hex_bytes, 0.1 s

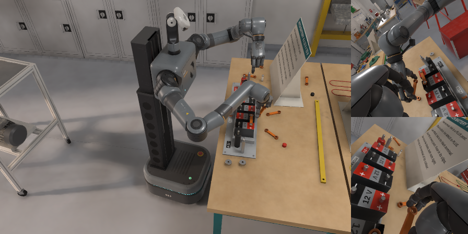R 385 1089 1182, 1 100 0, 57 0 82, 80, tips 16 -3 125, 28 91 125, 6 96 125, -14 43 57. L 359 926 1352, 0 100 0, 3 0 100, 37, tips 17 -9 124, 27 -83 125, 6 -44 75, -13 -40 66. Base. Camera 1229, -5 68 73, 100 7 0

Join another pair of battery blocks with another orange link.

9507E27EA7FD8006D25098008008008008008008008008008008008008008008008008008009D1800800800800800800800800800800800800800800800
